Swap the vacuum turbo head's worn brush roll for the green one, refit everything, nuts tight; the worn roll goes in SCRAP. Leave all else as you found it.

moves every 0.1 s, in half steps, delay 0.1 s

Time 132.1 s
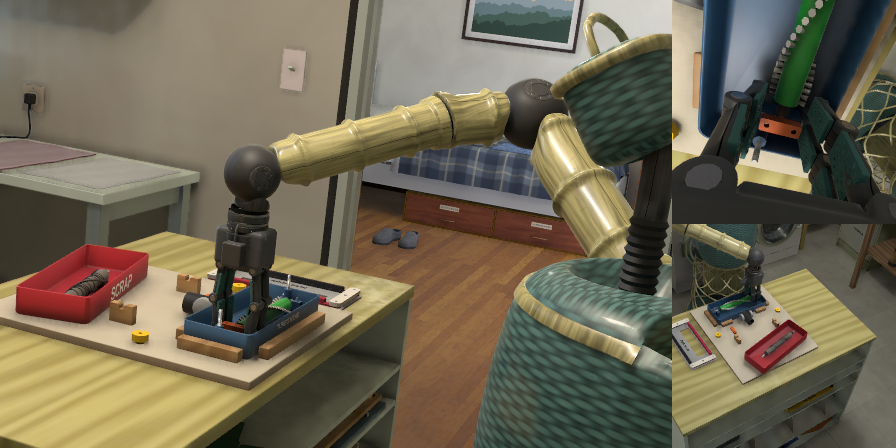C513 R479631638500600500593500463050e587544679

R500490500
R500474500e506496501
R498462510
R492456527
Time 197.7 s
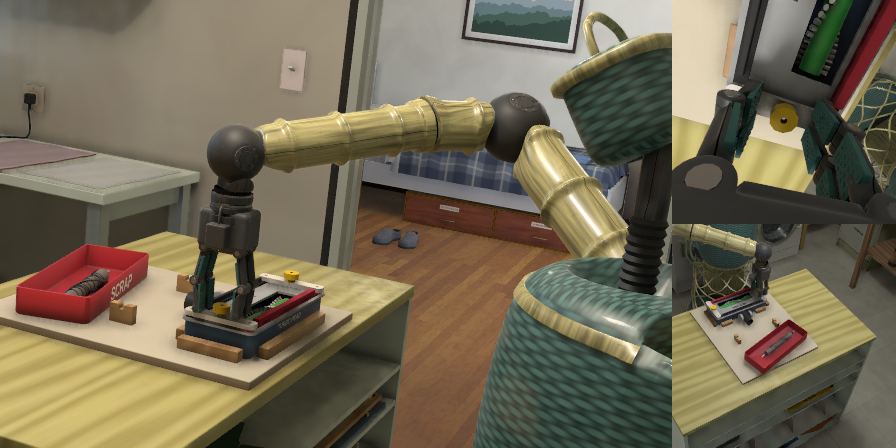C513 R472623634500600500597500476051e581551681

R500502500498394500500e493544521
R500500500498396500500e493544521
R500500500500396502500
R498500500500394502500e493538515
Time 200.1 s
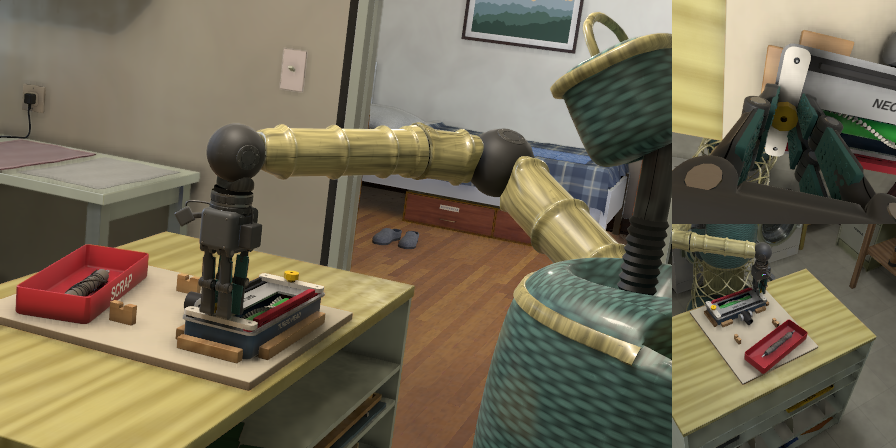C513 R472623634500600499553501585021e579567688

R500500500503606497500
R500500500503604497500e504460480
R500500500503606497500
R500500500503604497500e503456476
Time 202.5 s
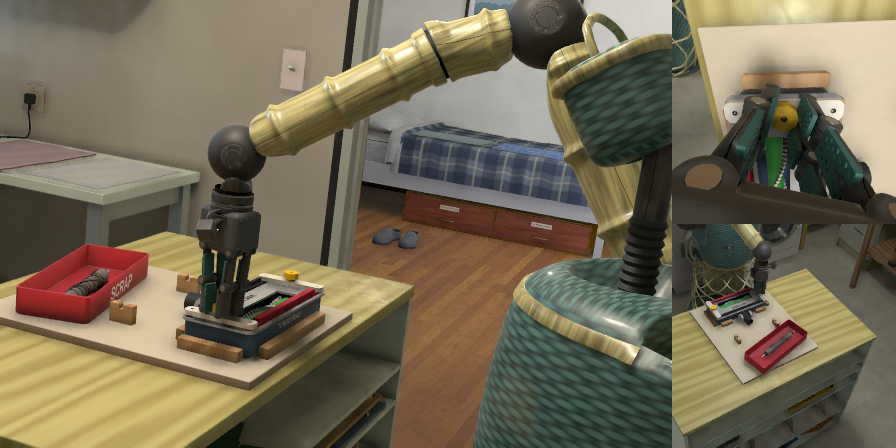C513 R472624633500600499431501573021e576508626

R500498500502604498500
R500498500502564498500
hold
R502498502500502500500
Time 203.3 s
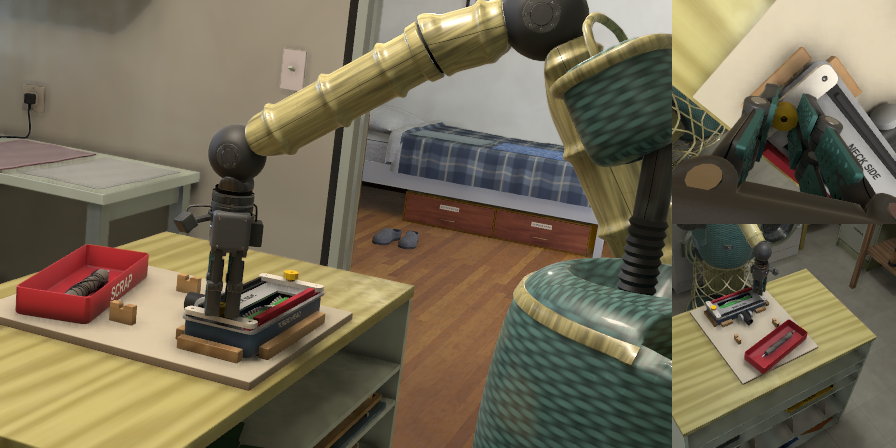C513 R472624633500600499485500599021e572504608

R500498500
hold
R500500498500492500500
R500500498500452500500
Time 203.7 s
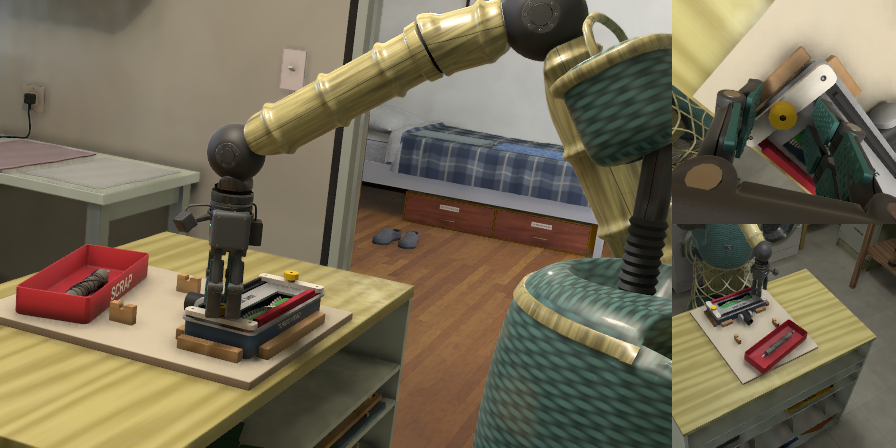C513 R472624633500600500484500599051e571504608

R500500500500412500500e522512580
R502500502500394500500
R502502502500390500500e524524599
R500500498500388500500
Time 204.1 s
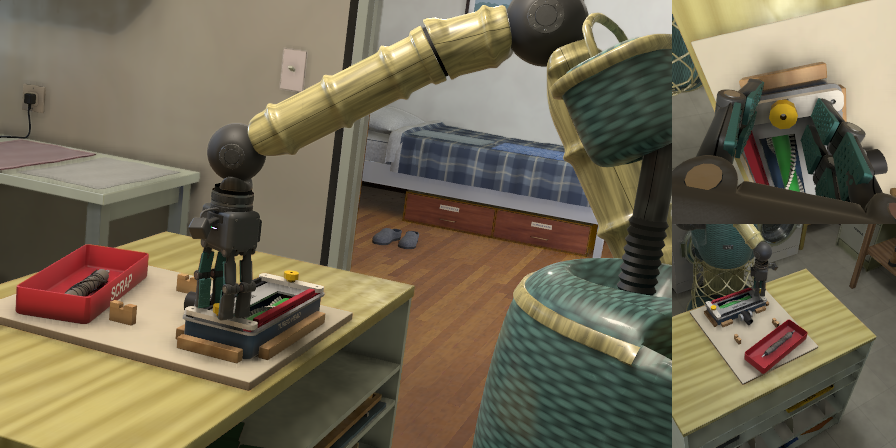C513 R473624633500600500427500569051e575507621

R500500500498390500500e517536592
R500500500498390500500
R500500500500390500500e513544584
R500500500500390500500
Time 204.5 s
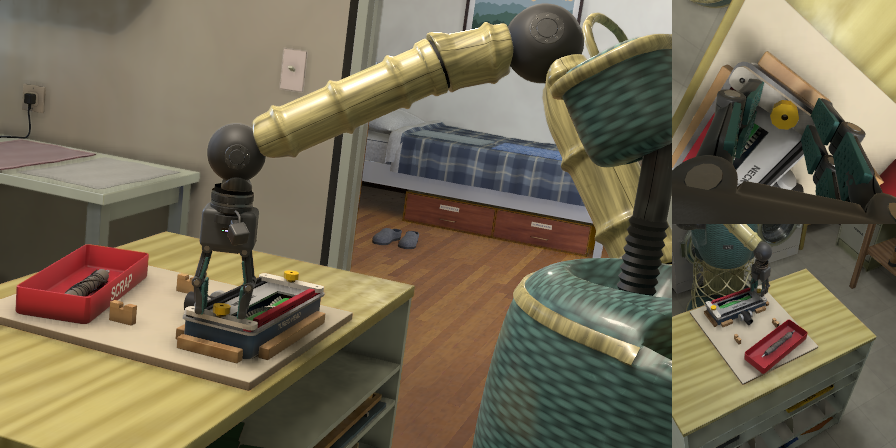C513 R472623633500600500400500492051e579514641

R500502500498390500500e508550577
R500500500498390500500
R500500500500390500500e504554566
R500500498500390502500
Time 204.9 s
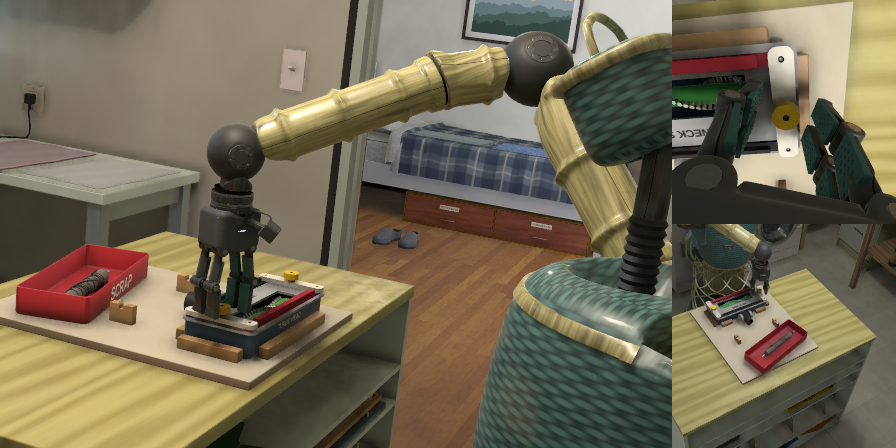C513 R472623634500600500439500421051e581524657

R500502500498390500500e501554555
R500500498498390500500
R498500498500390500500e499552545
R500500498500390500500
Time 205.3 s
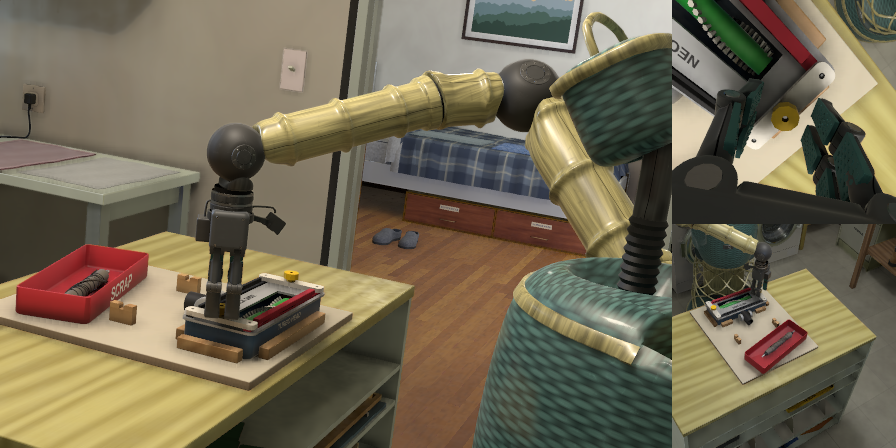C513 R472623634500600500518500402051e582536670

R500500500498390500500e498554540
R500500500498390502500
R500502500498390502500e495550534
R500500498500392500500e494548529
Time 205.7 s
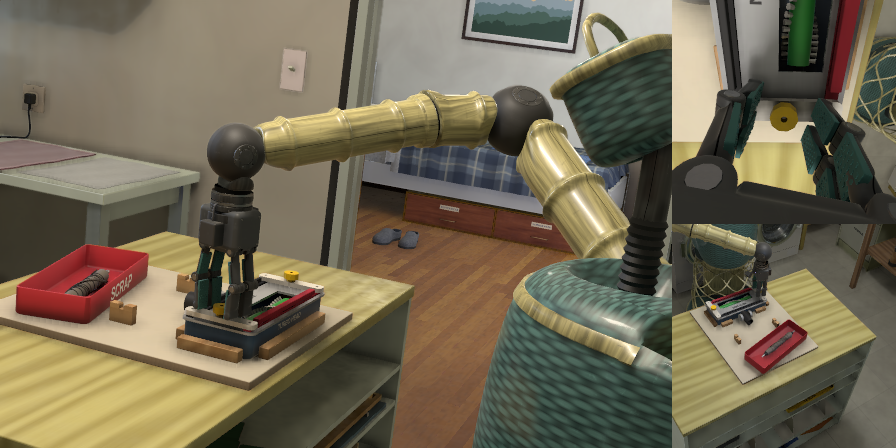C513 R472623634500600500586500448051e581547678

R498500498500394500500
R498500498500394502500e493544521
R500500500498394502500
R502502502498396500500e494542519
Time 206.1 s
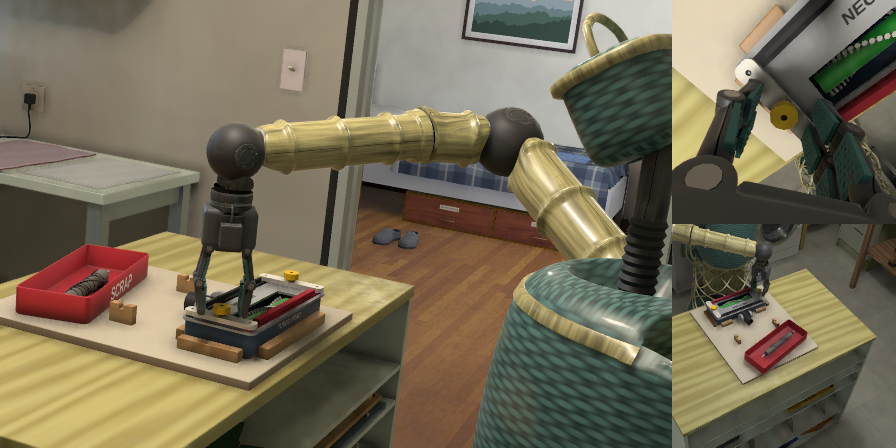C513 R472623634500600500597500526051e580557684

R500500500500396500500e492540517
R500500498500394502500
R500500498500394502500e493538515
R500498500500394500500
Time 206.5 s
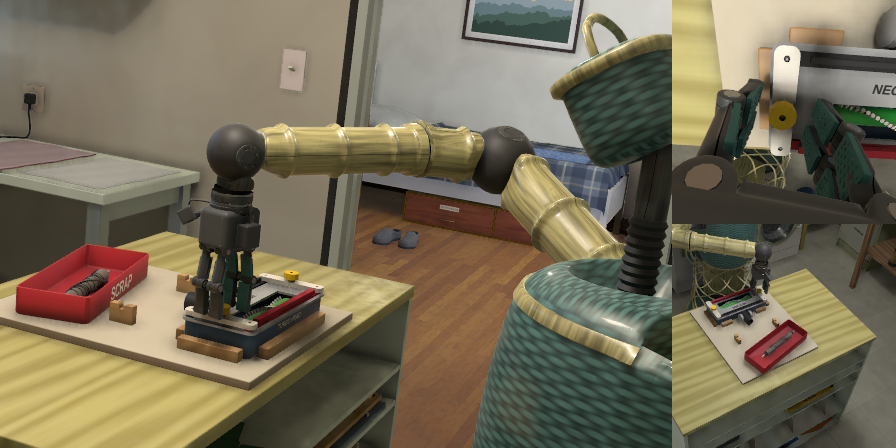C513 R472623634500600500549500587051e579565688

R498500500498396500500e492536510
R498500498498420500500
R500502500500462500500
R500500500500490500500
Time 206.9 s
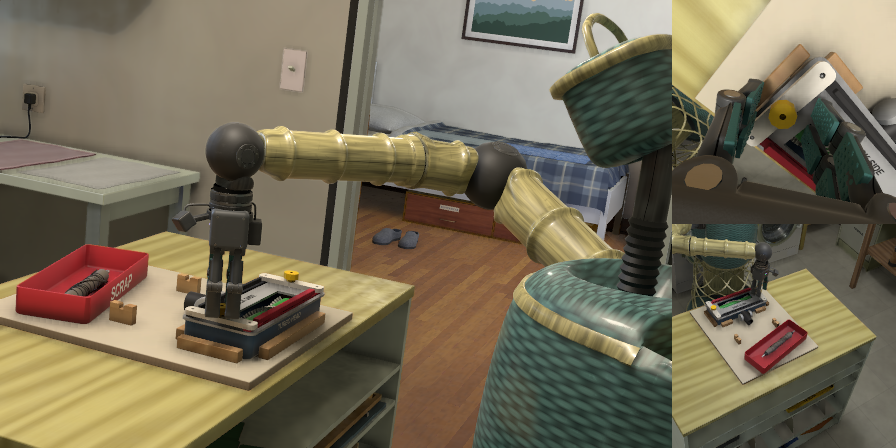C513 R472623634500600500486500599051e577572690

hold
hold
R500500498500500500460
R500500498500500500460
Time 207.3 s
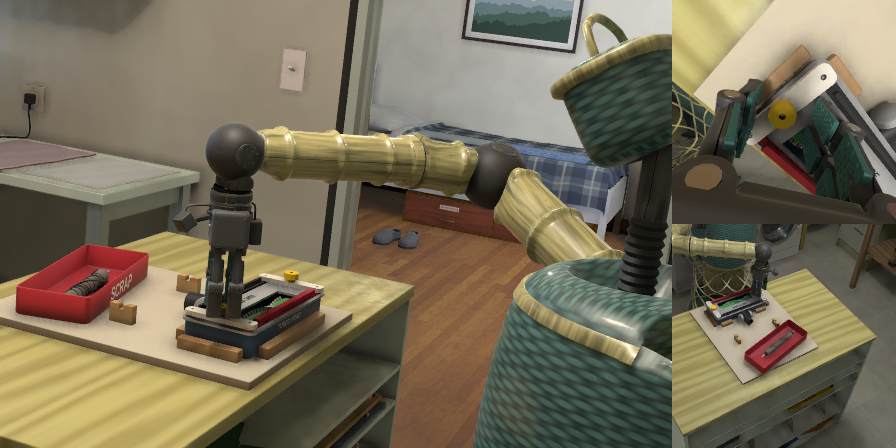C513 R472623634501600500484501599050e577573690

R500500500500500500460
R500500500500502500477
hold
hold
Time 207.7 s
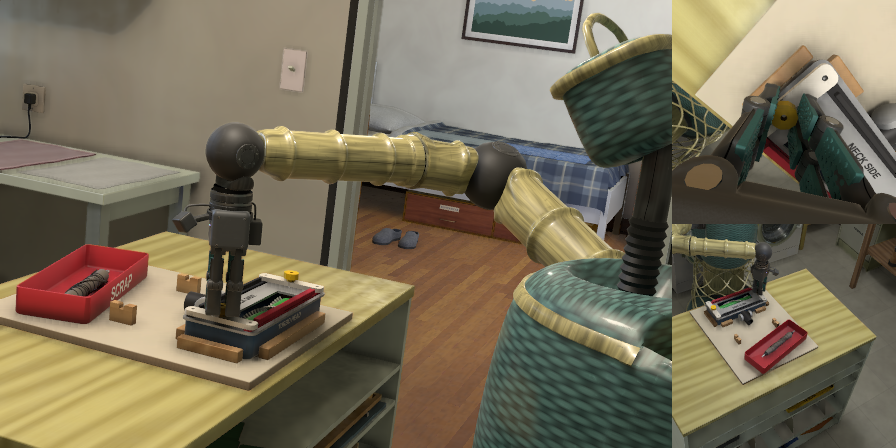C513 R472623634500600499484501599021e577572690

R500500502502524500500e502498500
R500500502502566500500
R500500502502594498500e508470491
R502500502502604498500
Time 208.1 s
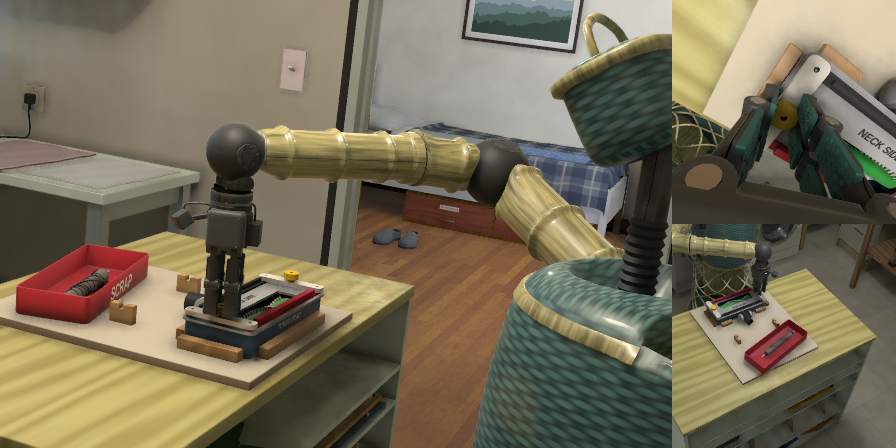C513 R472623634500600499507501600021e578571689

R502500502502606498500e507462487
R502500502503608497500
R500500502503608497500e504460482
R500500502503606497500
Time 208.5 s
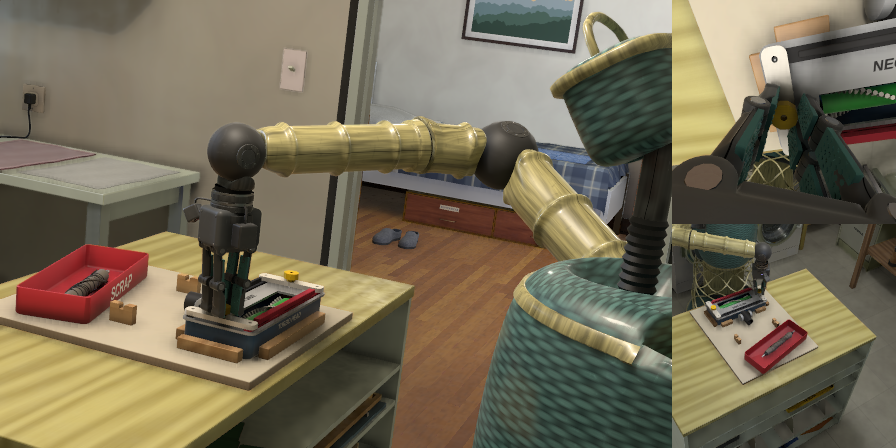C513 R472623634500600499582501557021e579563687

R502500502503606497500e505458478
R502500502503606497500
R502500502503606497500e503454474
R502500502503610497500e502454472
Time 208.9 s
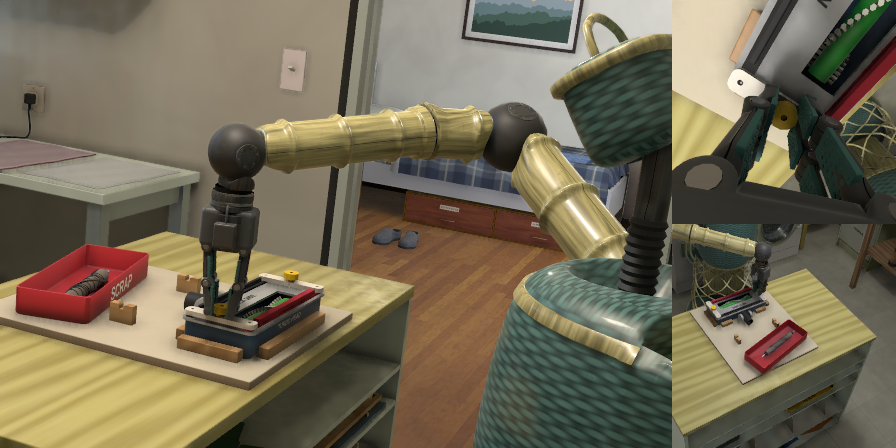C513 R472623634499600499600501492021e581554683

R500500502503612497500
R500500502503612497500e502448464
R502500502503610497500
R502500502502612498500e502448460
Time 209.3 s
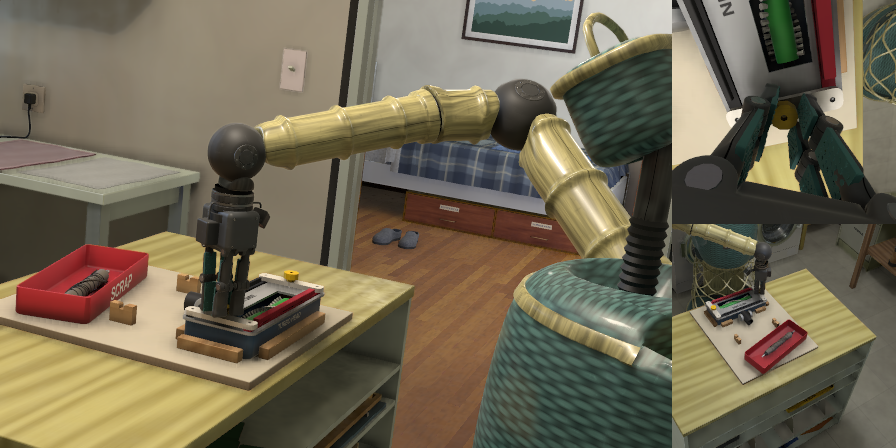C513 R472623633500600499552500415021e582544676

R500500502502612498500
R500498502500612498500e498448451
R500498502500610498500
R502498502500610498500e496448444
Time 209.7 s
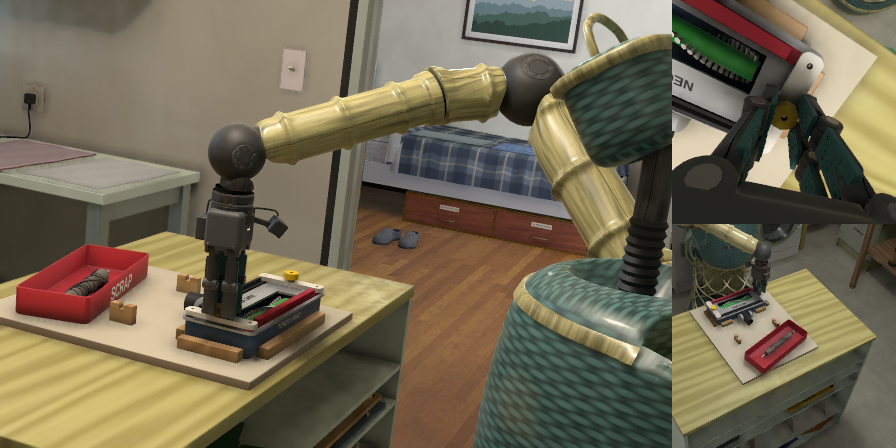C513 R472623633499600499472499404021e582533667

R502498502503612497500e494448441
R500498502503612497500
R499498504502610498500e491448427
R500498502502612498500
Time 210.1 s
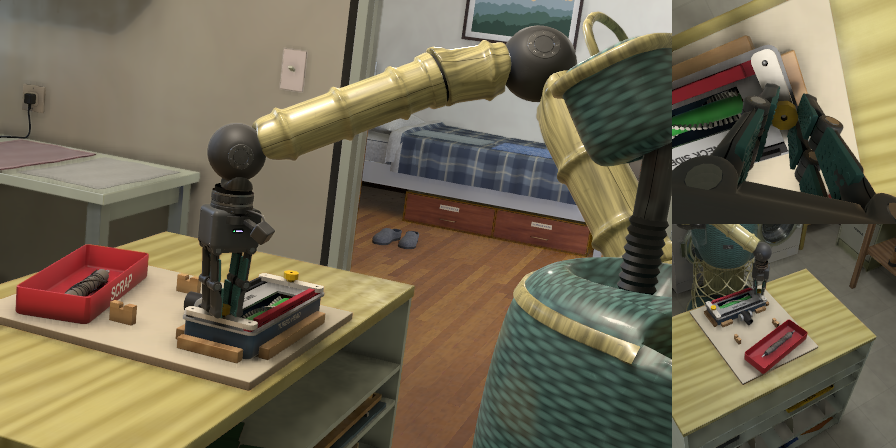C513 R472623633500600499410499457021e581522655

R502498502502610498500e487452416
R500498502502610498500
R500498502502612498500e481460406
R500498502503612497500
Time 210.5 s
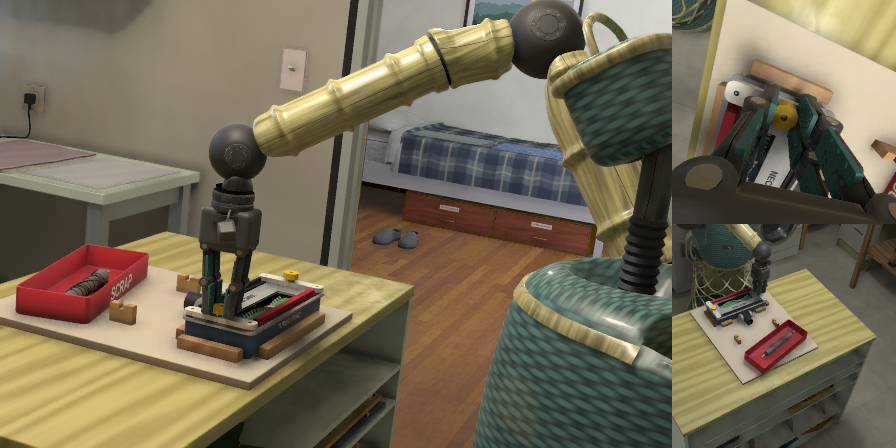C513 R472623633499600498404500528021e579512638

R500498502503612497500e478470401
R500498502502612498500
R502498502502604498500e475482405
R500498502502564498500
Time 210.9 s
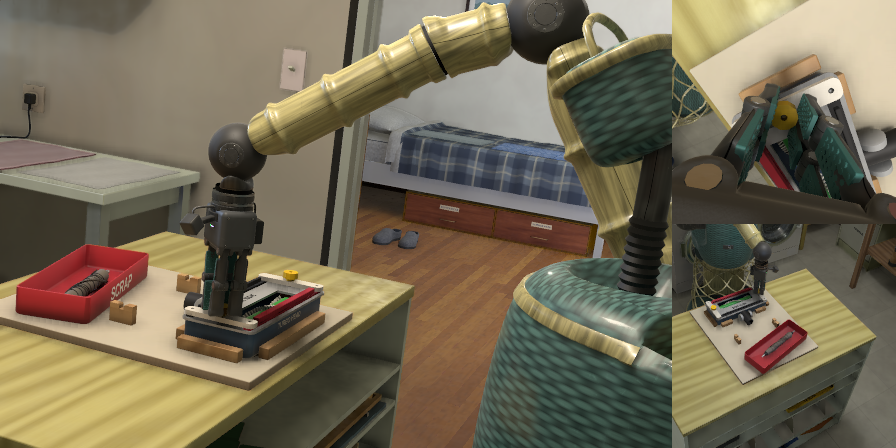C513 R472623633500600499467501594021e574506618

hold
hold
hold
R502498502502498500530
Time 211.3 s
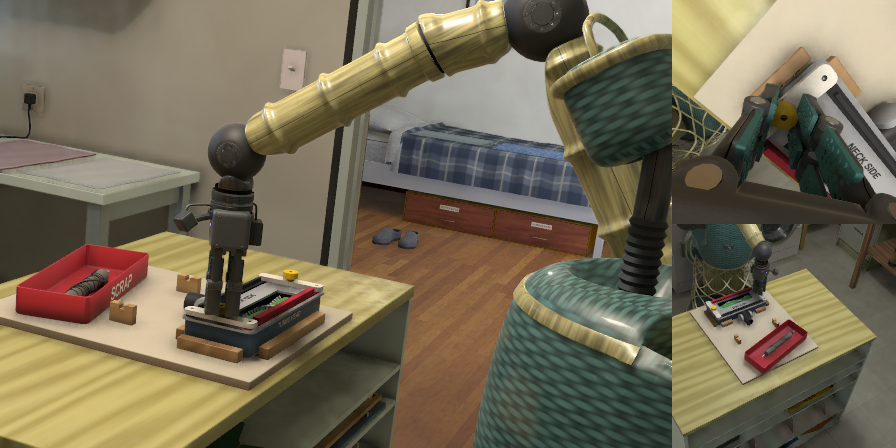C513 R472623633500600499485501599021e572505611

hold
R500498502
hold
hold
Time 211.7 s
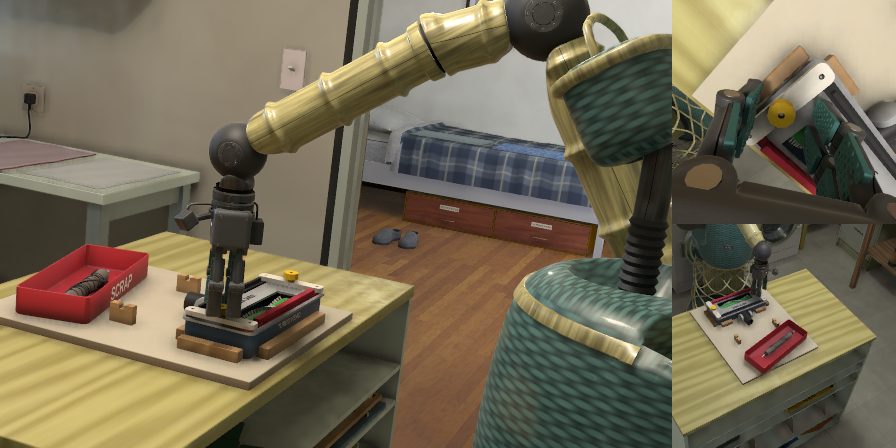C513 R472623634500600500484500599051e573504611

hold
R502500500500476500500
R500500500500432500500e516510561
R500500500500400500500
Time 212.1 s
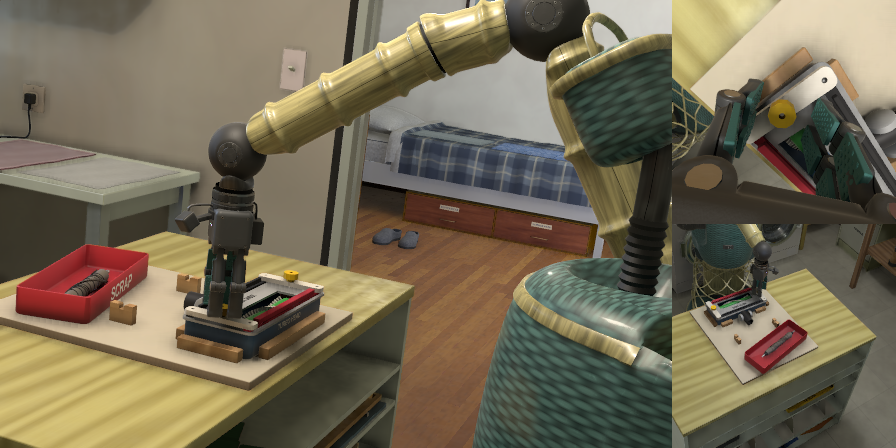C513 R472623634500600500471500596051e573505612

R502500502500390500500e522524597
R500500498500390500500
R500500498500390500500e517536594
R500502500500390500500
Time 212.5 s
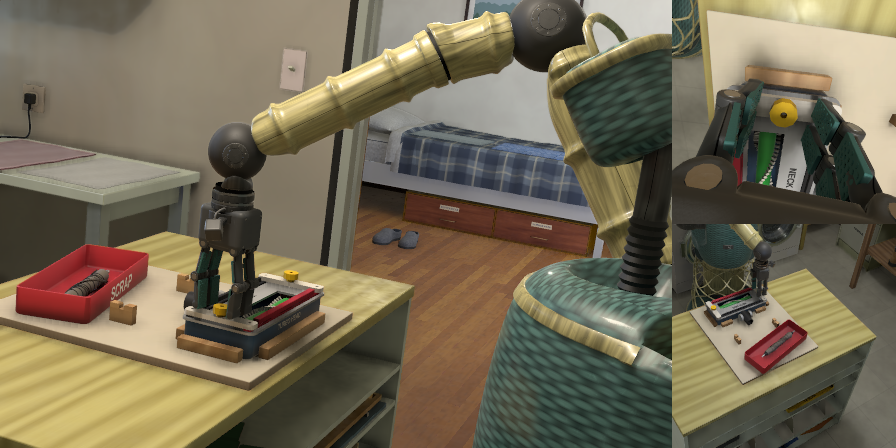C513 R472623633500600500409500542051e578509631

R500500502498390500500e511544584
R500500500500390500500e509548582
R500500500500392500500
R500500498498392500500e504552568
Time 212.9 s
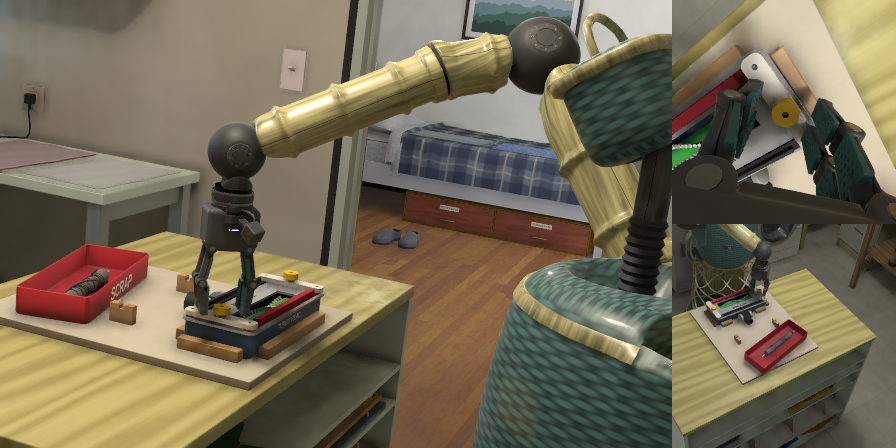C513 R472623634500600500408500461051e581519650

R498500498500390500500e504554568
R500502500500388500500
R500500500498390500500e501554555
R500500498498392500500
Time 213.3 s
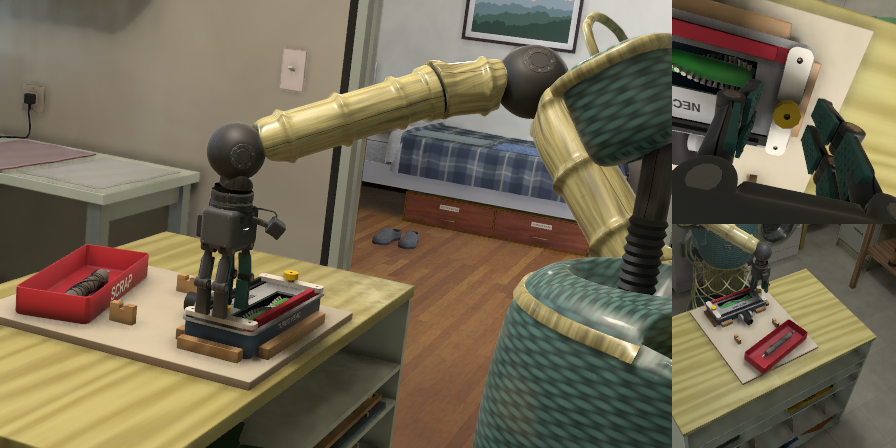C513 R472623634500600500467500405051e582530664

R500502500500390500500e498552547
R500500498500390502500
R500500500498390502500e498552538
R500500500500414500500
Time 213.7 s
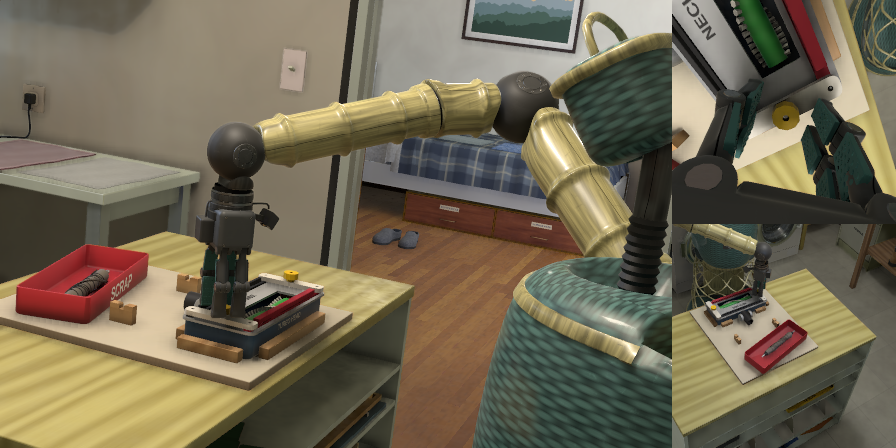C513 R472623634500600500538500408051e582541674

R500502500500460500500
R498498498500490500500
hold
R500500500
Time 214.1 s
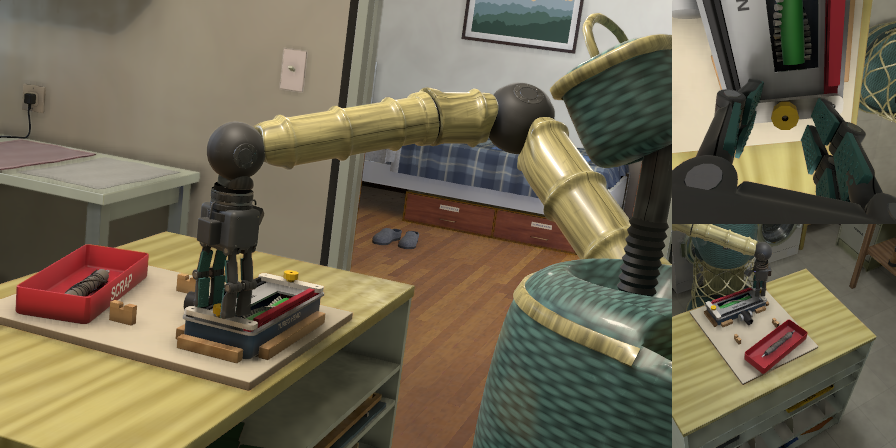C513 R472622634500600500571500430051e582546677

R500502500500502500460
R500500498500502500460
R500500498500500500460
R500500500500500500465e499506504
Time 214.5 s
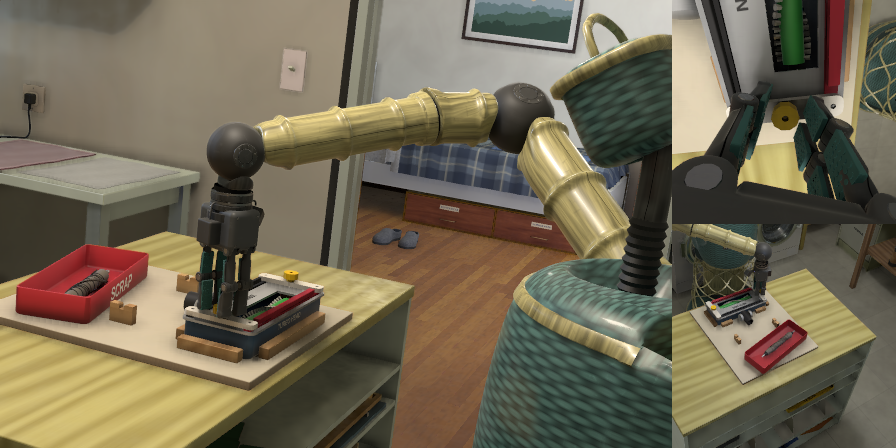C513 R472623634500600500571500429035e581546677

hold
hold
R500500502500516500500
R500500502500542500500
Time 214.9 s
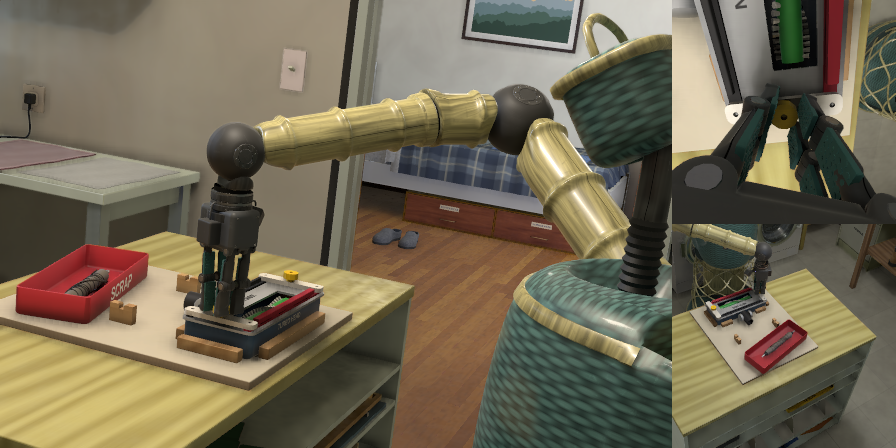C513 R472623634500600500571500429021e581546678

R500500502500570498500e502470480
R500500502500596498500
R500500502502608498500e502450460
R500500502502612498500
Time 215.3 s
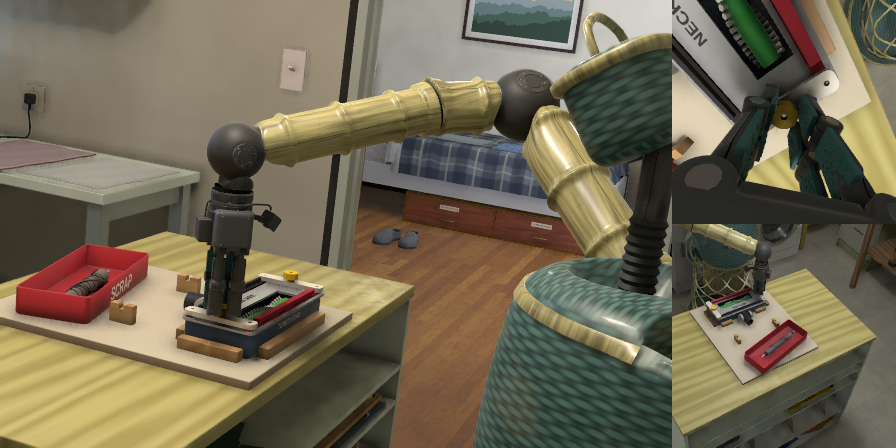C513 R472623634500600499530499404021e582540673

R499500504502614498500e500446451
R499500504502612498500
R499498504502612498500e496446440
R499498504502612498500
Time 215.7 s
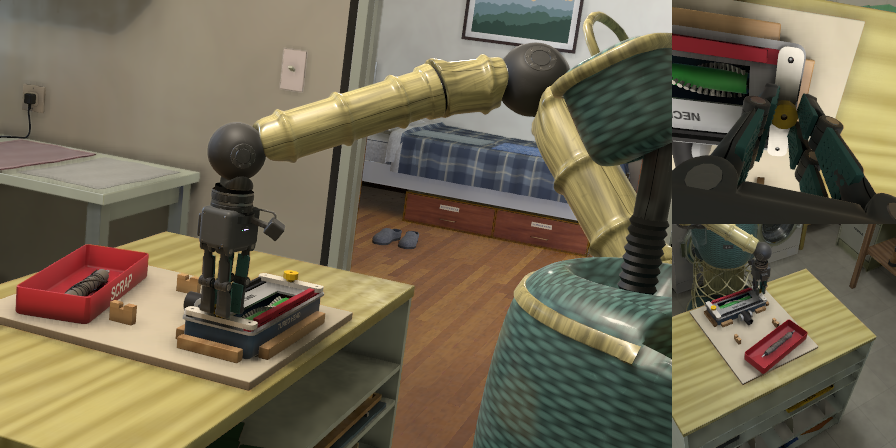C513 R472623633500600499440499420021e582529663

R499498504502612498500e493446427
R499498504502614498500e490450422
R499498504502614498500
R499498504502614498500e486452413
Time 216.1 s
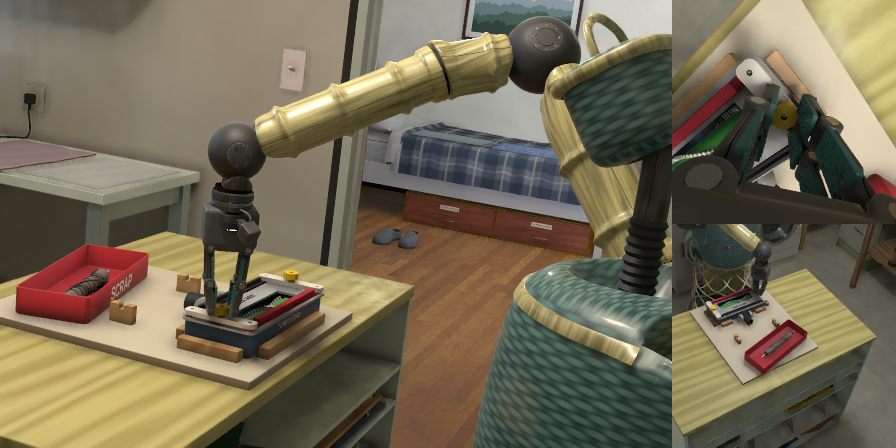C513 R472623633500600498400500490021e581518649

R499498504502604498500
R499498504502588498500e485468427
R499498504502562498500
R499498504502534500500
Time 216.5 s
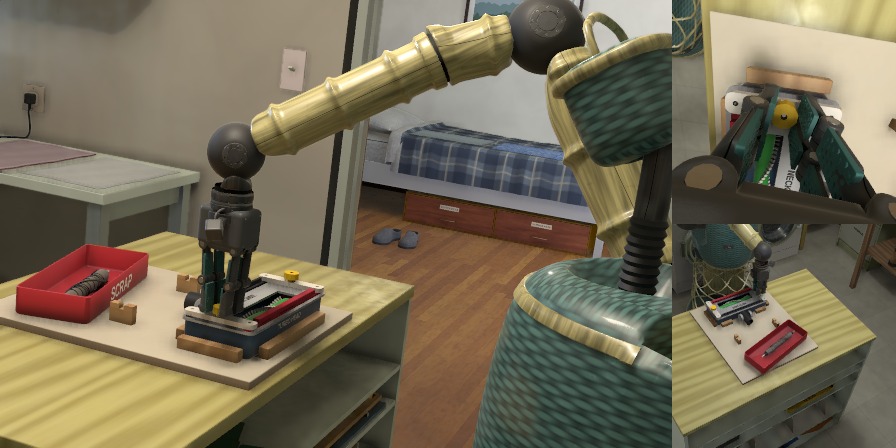C513 R472623633501600499416501554022e578510634

hold
hold
R499498504502506500540
R499498504502504500540
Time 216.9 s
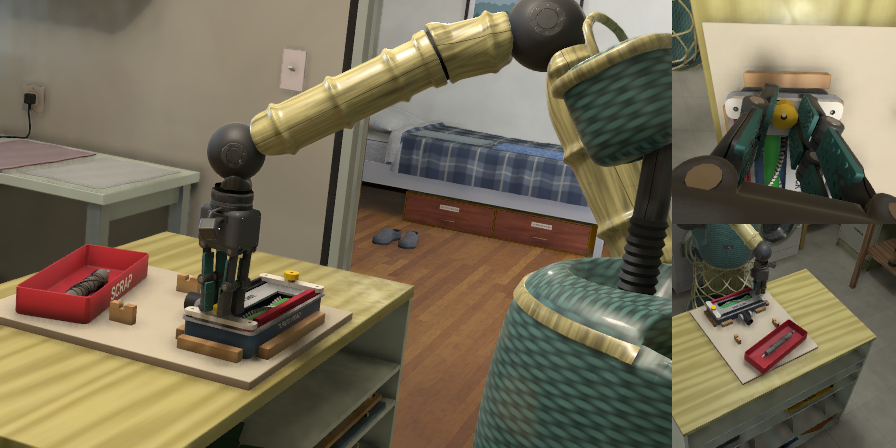C513 R472623633500600499420501560023e577509630

R500498502502504500540
R500500498502502500532
hold
R500500500
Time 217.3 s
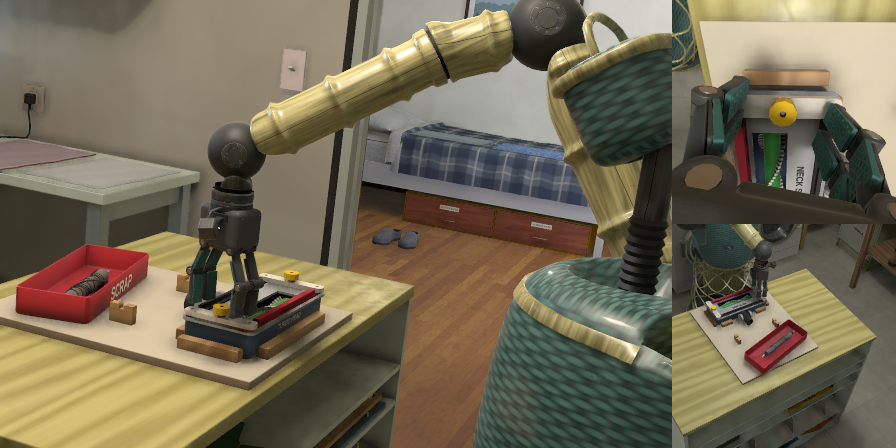C513 R472623634500600500421500562079e577509629

R500498500
R500486500
R500470500e512496502
R500450500e518492502
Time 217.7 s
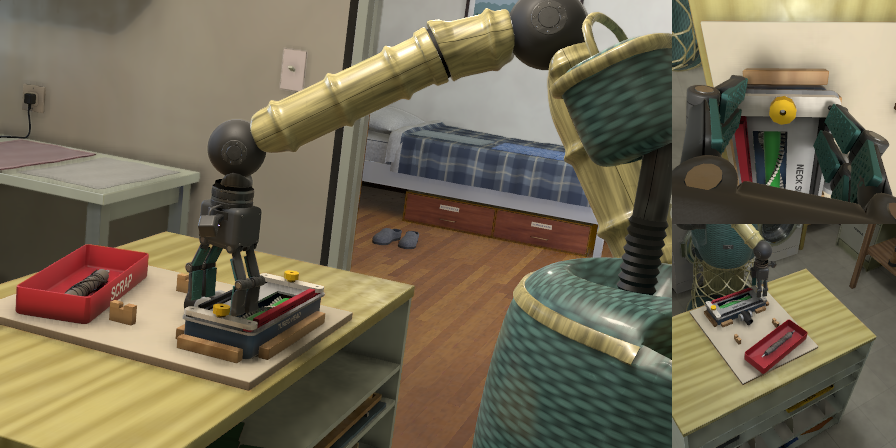C513 R472621634500600500421500562078e578508629

R502438498e524488495
R505424495e531482490
R514416493e537478487
R527416489e546472485
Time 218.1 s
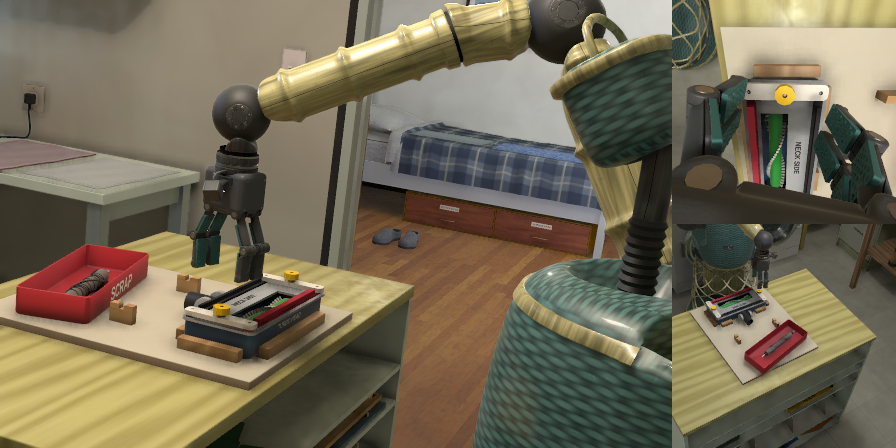C513 R473606633500600500421500562078e583505628

R542426484e554472485
R556444477e563470485
R563462472e564474485
R554480477
